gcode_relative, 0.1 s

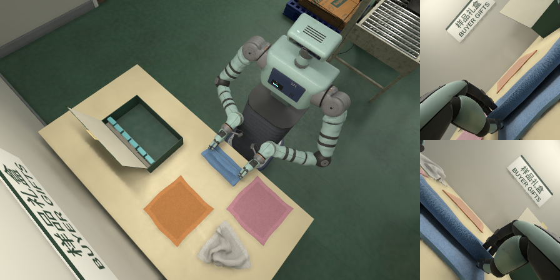R 499 -105 28, 57 -4 -82, 82 -5 57, 14, tips 13 26 104, 18 53 106, 3 52 105. L 515 108 27, 57 -4 -82, -82 5 -57, 14, tips 12 -25 105, 17 -52 105, 3 -52 106. Base. Camera 949 142 1257, -35 -22 -91, -65 75 7

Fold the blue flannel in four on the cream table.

T1 G91 G1 X-0.4 Y0.0 Z0.4 A0.0 B0.0 C0.0 S19.4
T2 G91 G1 X0.0 Y0.0 Z0.0 A0.0 B0.0 C0.0 S18.1
T2 M100 (thumb) 0.0 1.6 0.0
T2 M100 (index) -0.1 -2.2 0.0
T2 M100 (middle) -0.1 -2.7 0.5
